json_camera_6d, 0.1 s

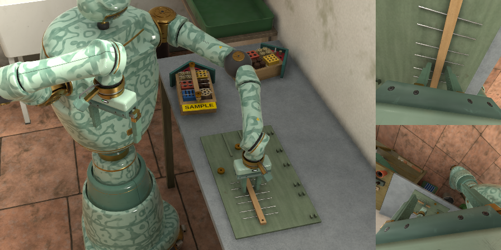R -174 10 1199, 2 74 67, -87 -32 37, 110. L 206 205 1615, 3 74 67, -98 15 -13, 34. Base. Camera 1262, -2 -74 -67
{"right": {"position": [-0.174, 0.010, 1.199], "rotation": [-0.487, 0.593, -0.641, -0.873, -0.318, 0.369], "gripper": 0.110}, "left": {"position": [0.206, 0.205, 1.615], "rotation": [0.199, 0.652, -0.732, -0.980, 0.152, -0.131], "gripper": 0.034}, "base": [0.000, 0.000, 0.000]}

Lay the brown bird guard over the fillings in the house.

{"right": {"position": [-0.174, 0.010, 1.200], "rotation": [-0.487, 0.593, -0.641, -0.873, -0.318, 0.369], "gripper": 0.110}, "left": {"position": [0.206, 0.207, 1.618], "rotation": [0.199, 0.651, -0.732, -0.980, 0.153, -0.131], "gripper": 0.034}, "base": [0.000, 0.000, 0.000]}
